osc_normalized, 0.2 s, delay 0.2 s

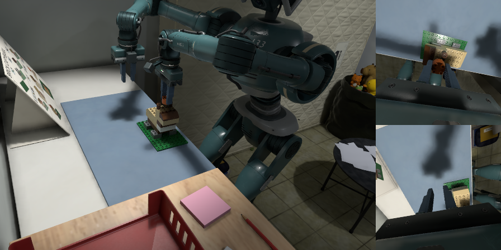R 422 -258 188, 0 -1 -100, -100 2 0, 24. L 347 -89 174, 1 0 -100, -1 -100 0, 30. Base. Camera 795 682 659, -49 -68 -55, -85 52 11

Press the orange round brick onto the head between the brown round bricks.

[0.000, 0.000, 0.000, 0.000, 0.000, 0.000, 0.56, 0.001, -0.006, -0.075, -0.013, -0.005, -0.014, 1.00, 0.000, 0.000, 0.000]
